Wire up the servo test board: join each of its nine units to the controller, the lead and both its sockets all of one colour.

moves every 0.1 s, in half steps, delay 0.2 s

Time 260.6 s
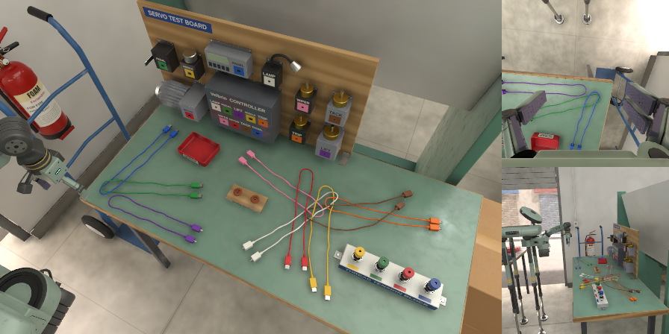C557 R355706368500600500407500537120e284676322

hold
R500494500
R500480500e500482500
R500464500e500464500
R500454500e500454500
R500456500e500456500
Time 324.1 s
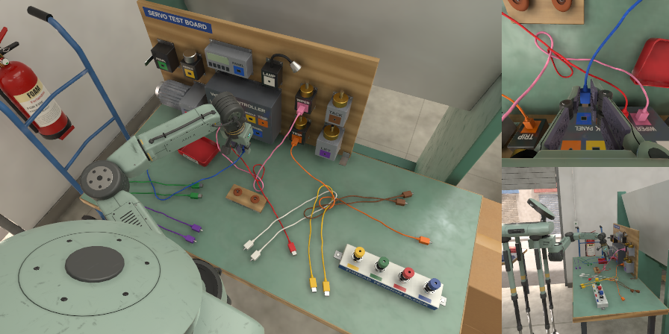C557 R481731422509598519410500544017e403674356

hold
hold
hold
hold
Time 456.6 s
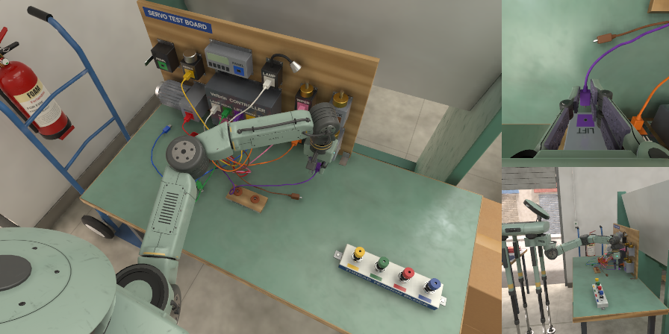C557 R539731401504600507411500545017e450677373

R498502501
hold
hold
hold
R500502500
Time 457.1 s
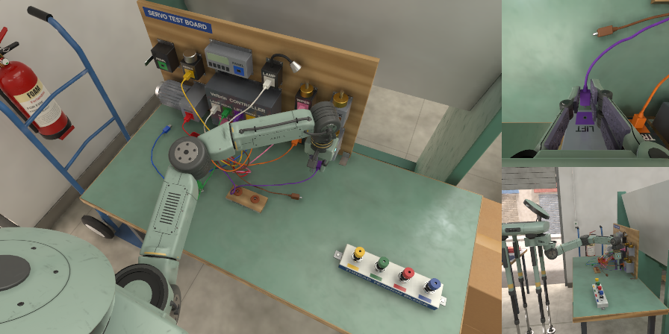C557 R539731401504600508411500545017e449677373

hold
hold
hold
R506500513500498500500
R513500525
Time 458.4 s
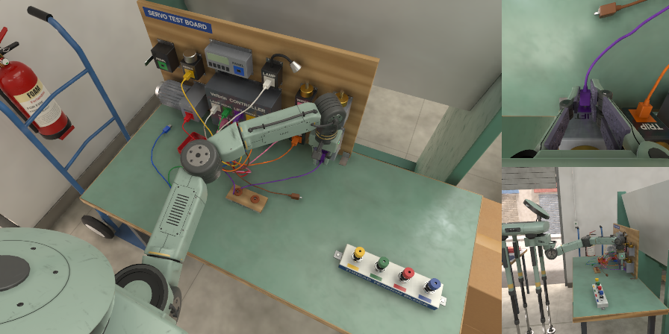C557 R543732409503600507410500544017e457680371

R507500519
hold
hold
R505500515504500496500
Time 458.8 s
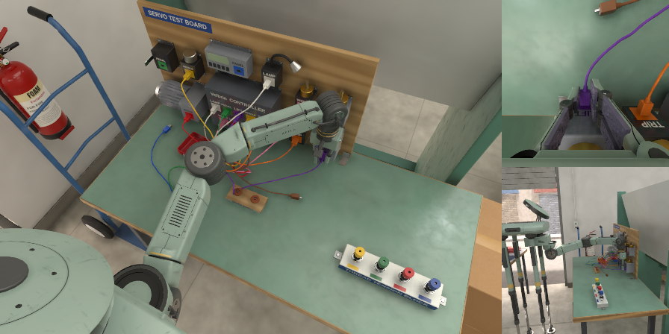C557 R543732410502600506410499544017e460680371

R501500506
R496500497
R496500496
hold
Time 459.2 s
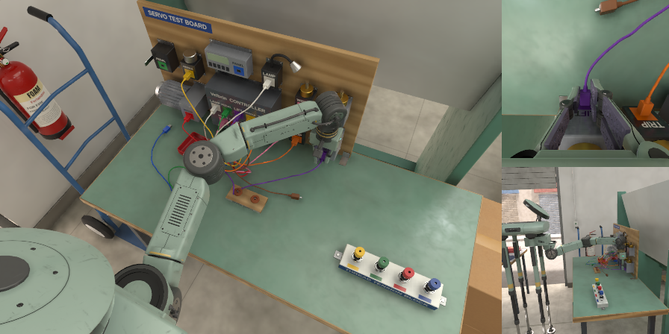C557 R543732410504600507410500544017e457680372

hold
R496498497499498503515
Re503490496
R499500498500500500500
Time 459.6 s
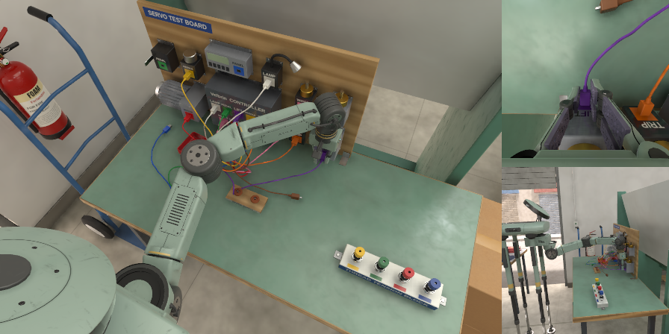C557 R543732410504600508410500544019e457680372

R500500500
R499496498
R492478484
R483456470500502500500
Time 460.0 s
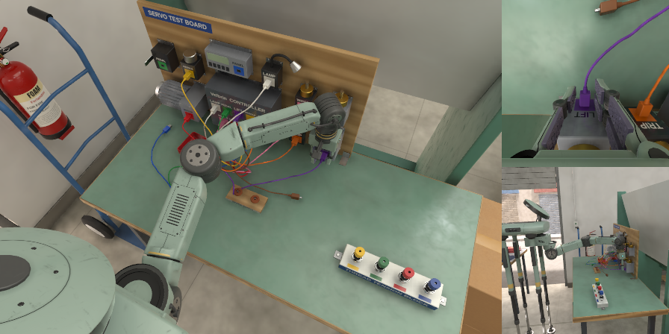C557 R543731409504600508410500544032e456679372

R475432459502518499500
R471414452502536499500e455454496
R470414453502548499500e454456494
R466418454502554499500e453464495
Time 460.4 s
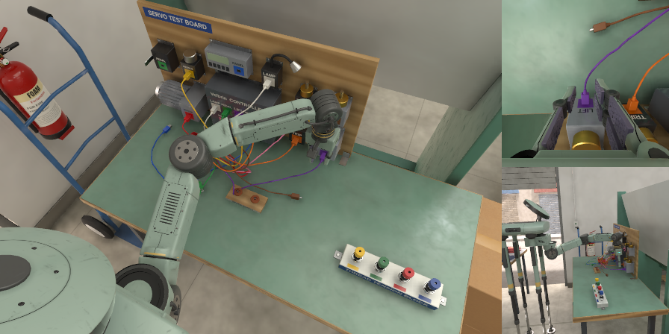C557 R538718401506599509417500555032e448672371

R462432459501556497500e447476497
R457446463501556497500e446486500
R450466467501556497500e441498503
R450494471501550497500e438514506
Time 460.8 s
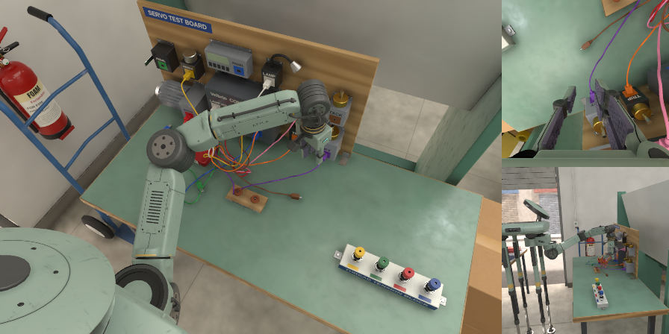C557 R528702391512599507450500587032e437666371

R455530478501552497500e441536512
R462558483499554498500e446550513
R472580489498556496500e456562515
R481586494498554496500e467568514
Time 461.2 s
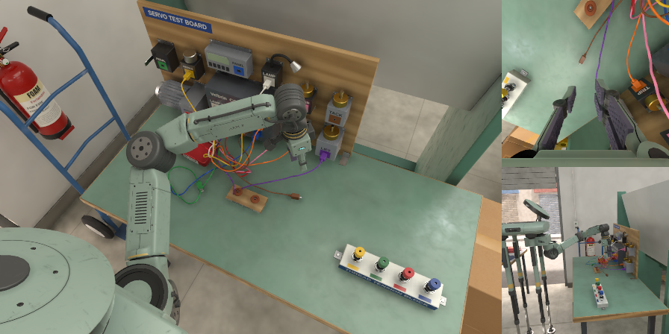C557 R520708387516599503482499598032e424672373

R488596495498550496500e477568512
R492602497500546496500
R496584497499528498500
R497560499500510500500
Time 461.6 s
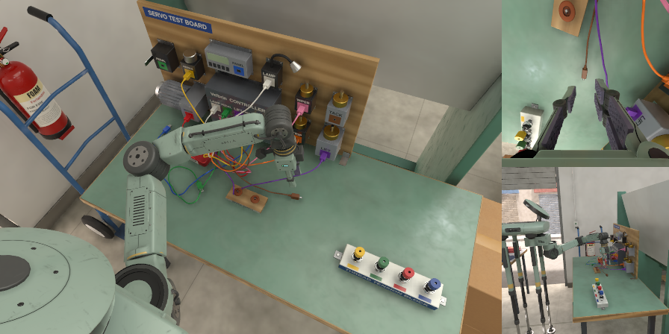C557 R517730385519598496523500597032e418687375

R499532498
hold
hold
hold
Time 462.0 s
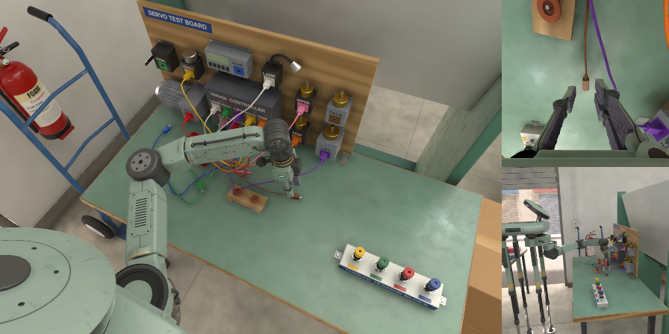C557 R516736385519598495525500597032e417693376

hold
hold
R501498502
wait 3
R500520500
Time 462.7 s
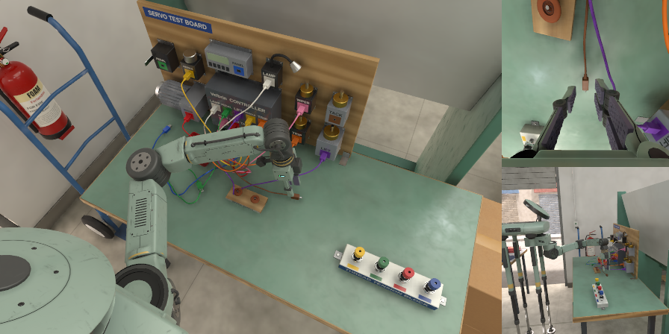C557 R517736385519598495525500597032e417692376

R500538500500502500500e498516501
R501544502e496514500
R501540502
R500532500
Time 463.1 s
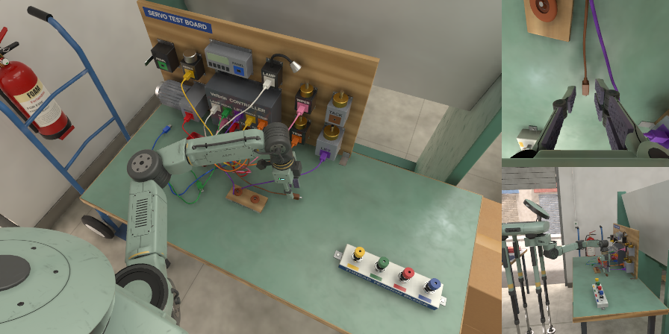C557 R517742386519598495525500597032e417695376

R499520498
R499510498
R500504500
hold
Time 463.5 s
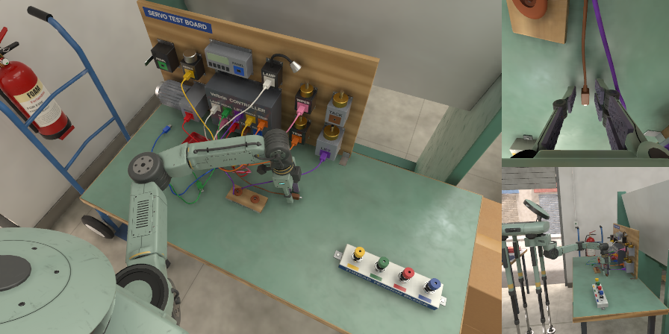C557 R517747385519598495525500597032e416698376

R500500500500500500468
hold
hold
hold
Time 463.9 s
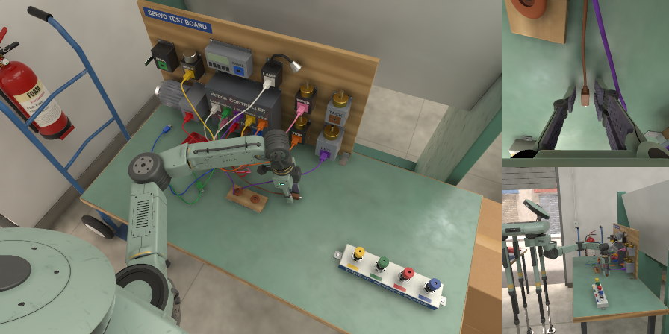C557 R517747385519598495525500597025e416698376

hold
hold
hold
hold
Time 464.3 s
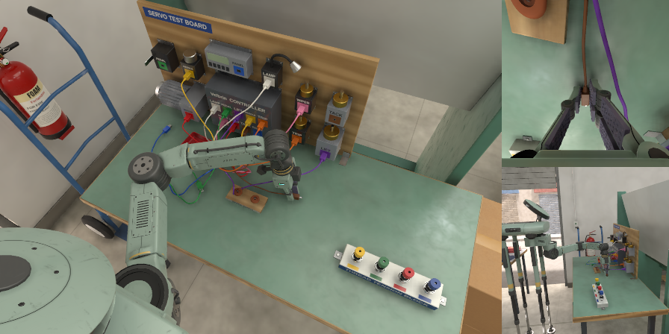C557 R517747385519598495525500597013e416698376

hold
hold
R500500500500500500513
hold
hold
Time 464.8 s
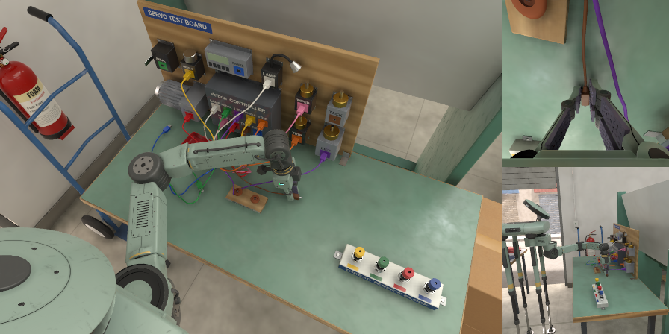C557 R517747385519598495525500597015e416698376

hold
hold
hold
R496488497
R488464495
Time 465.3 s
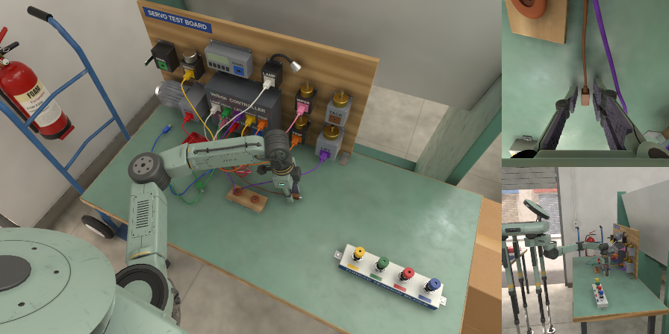C557 R517747385519598495525500597026e416698376

R474446493501490502500
R458440492500470504500
R450448494499458507500e462454487
R449458496499452507500e462456486
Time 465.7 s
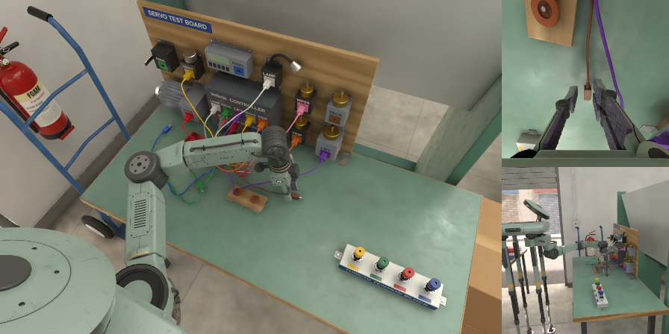C557 R513739384518598497519500598026e412693375

R452468497499448507500e466462486
R453476496499448507500e470468486
R454480498497450508500e475470486
R455482500497450508500e475472486
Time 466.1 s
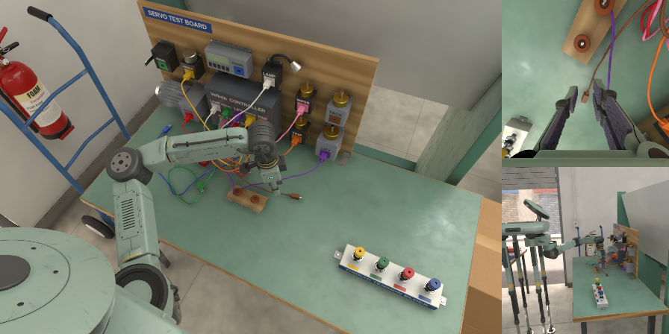C557 R501730383513599503478500598026e404684372

R455486500496448506500e474472484
R453488501495448507500
R452490502495448507500
R448490504495448507500
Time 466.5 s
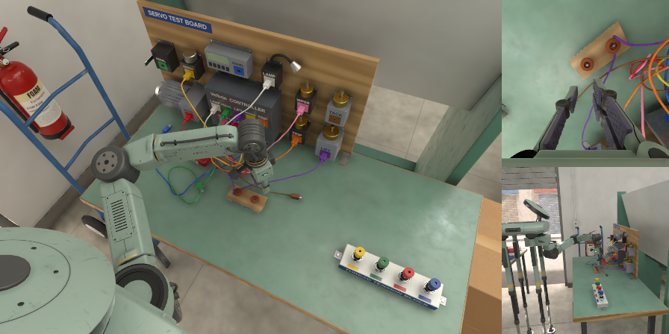C557 R492727383507600504447500585026e398678368

R442492504494450505500
R434494506494450505500e452484470
R432498507495460503500e451488469
R435500508496478502500e449500470
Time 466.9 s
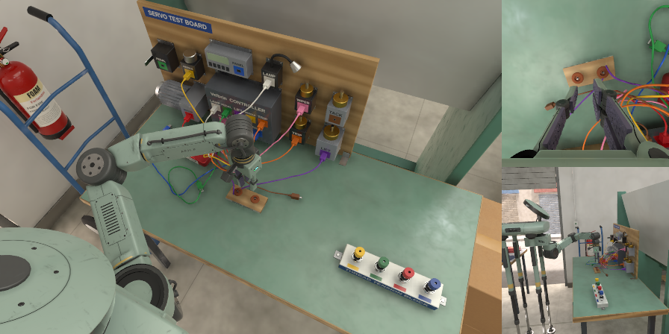C557 R480725384502600502419500558026e390675363

R452502506498492501500e464504478
R479502502
hold
hold
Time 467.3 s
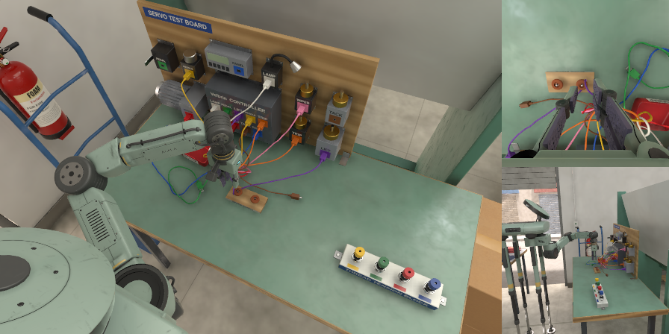C557 R468725385501600500410501545026e382675358

hold
R504520504501480502494
R507540505501462502500
R509548504500454500500
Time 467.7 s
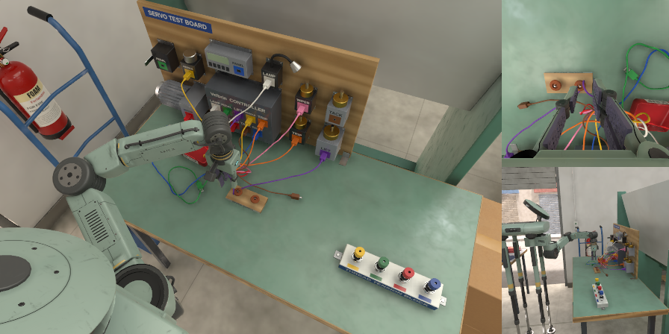C557 R468725385500600500410500543026e382675359

R507546505500456500500
R504544503500472500500e502506504
R503540501502490499480
R500524500
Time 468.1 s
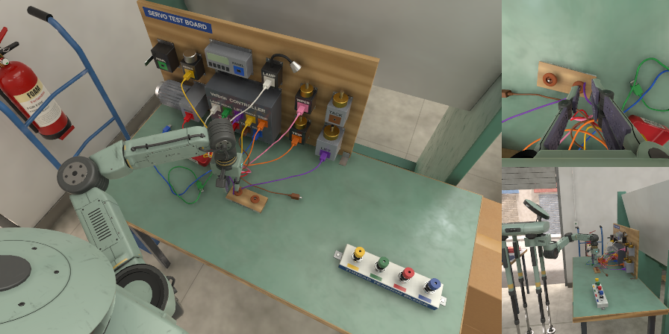C557 R469736386499600500401499513020e384677360

hold
hold
hold
hold
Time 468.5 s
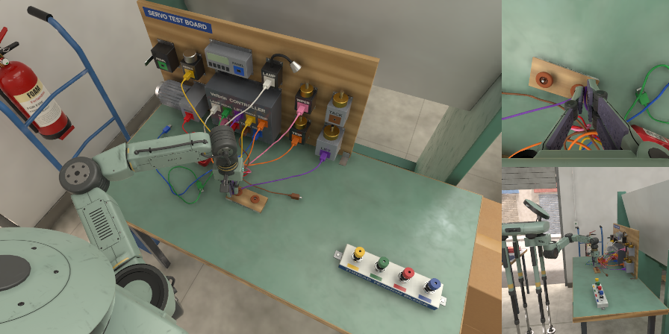C557 R470740387500600500401500511003e383678360

hold
hold
hold
R491500509
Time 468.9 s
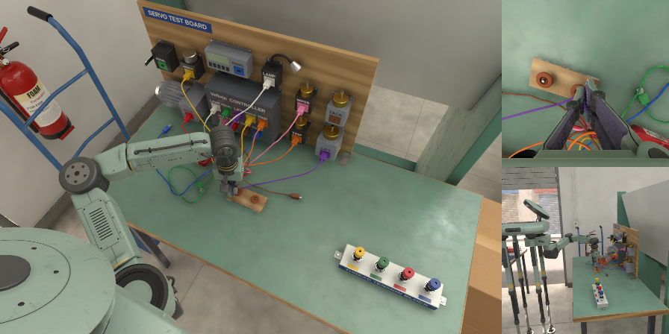C557 R470740386500600500401500511001e383678360

R480500519
R478502522500502500500
R479504526500506500500
R483504529500510500500
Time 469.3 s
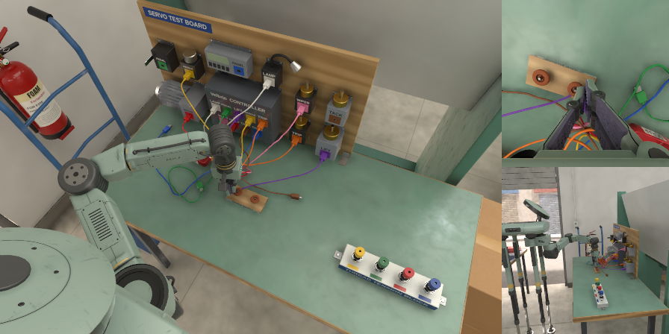C557 R467740389500600500401500512001e381679359

R486504530500512500500
R488506530500514500500
R493508530500516500500
R496508529501514502500
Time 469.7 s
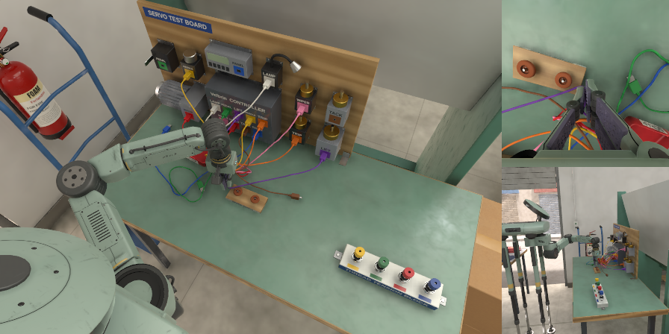C557 R463741395500600500402500519001e380682359

R499508525501510502521
R502506517500506500500
Re503494501
R500500500
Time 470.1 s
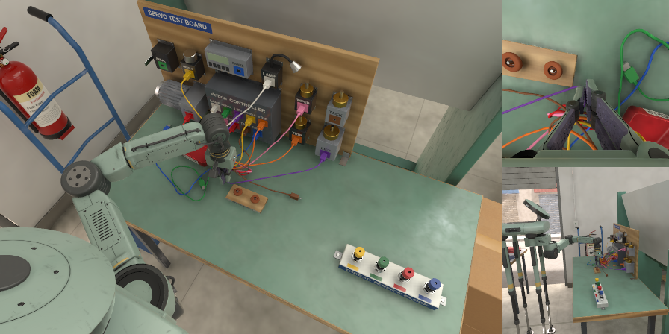C557 R463743401500600500404500528007e382684361

hold
hold
R500496500
R498476492
